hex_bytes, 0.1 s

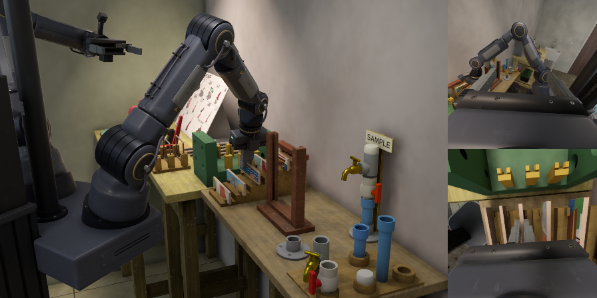R 56 499 1406, -9 96 25, 94 0 35, 7. L -310 136 1419, 63 7 -78, -77 -10 -63, 110. Base. Camera 592, -1 30 95, 100 3 0

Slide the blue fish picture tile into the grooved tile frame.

83B80171E800800800F05800800800800800800000800800800
